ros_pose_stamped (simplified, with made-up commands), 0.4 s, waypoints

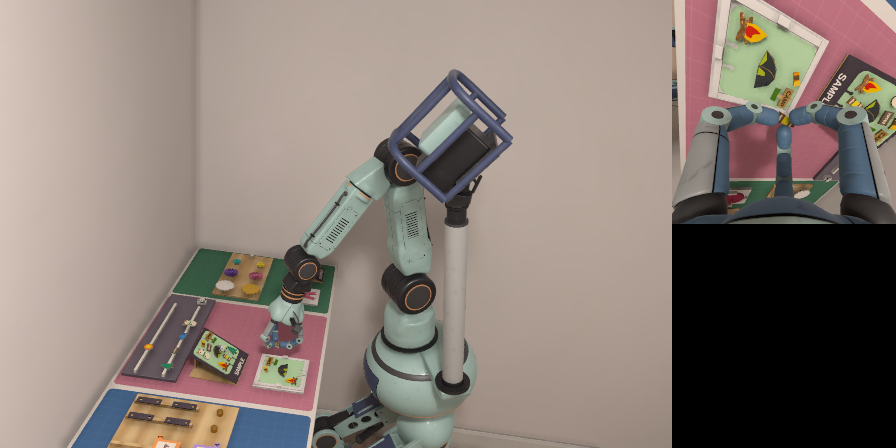R 326 57 69, 20 2 -98, 91 -38 17, 14, tips 0 -15 132, 13 8 133, -12 7 133. Base. Camera 495 1226 1004, -22 -88 -43, -98 19 11
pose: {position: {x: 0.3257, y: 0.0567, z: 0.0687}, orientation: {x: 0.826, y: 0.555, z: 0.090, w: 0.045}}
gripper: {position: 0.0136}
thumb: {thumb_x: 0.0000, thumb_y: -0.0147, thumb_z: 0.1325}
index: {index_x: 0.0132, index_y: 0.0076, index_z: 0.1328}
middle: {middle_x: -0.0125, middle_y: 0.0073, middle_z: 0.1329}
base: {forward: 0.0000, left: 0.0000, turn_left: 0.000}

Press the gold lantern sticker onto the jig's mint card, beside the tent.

pose: {position: {x: 0.2820, y: 0.1051, z: 0.0374}, orientation: {x: 0.836, y: 0.548, z: -0.002, w: 0.001}}
gripper: {position: 0.0000}
thumb: {thumb_x: 0.0000, thumb_y: -0.0136, thumb_z: 0.1322}
index: {index_x: 0.0109, index_y: 0.0063, index_z: 0.1315}
middle: {middle_x: -0.0097, middle_y: 0.0068, middle_z: 0.1317}
base: {forward: -0.0001, left: -0.0001, turn_left: 0.000}
